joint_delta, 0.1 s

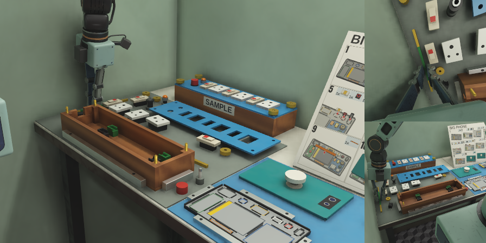R joints -1 55 38 103 -45 32 -115, 461 295 826, 1 18 -98, -4 -98 -18, 12. Torso joints 392. Base. Camera -69 -619 1200, 64 67 -38, 73 -68 2

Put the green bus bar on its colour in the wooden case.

R500500500500500500500488 B500500500
